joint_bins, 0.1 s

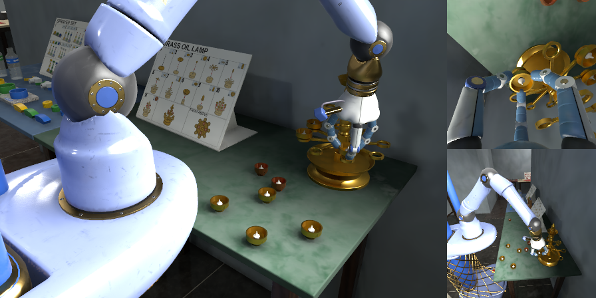R joints 20 40 -11 97 29 39 -78, 542 -214 130, 21 10 -97, 87 44 23, 35, tips 0 -25 146, 23 13 146, -22 12 146. Torso joints 589. Base. Camera -232 -447 500, 71 54 -44, 61 -80 0

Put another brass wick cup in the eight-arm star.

129 129 129 128 129 126 127 36 128 128 128 128 128 128 128 129 128 128 128 128 128
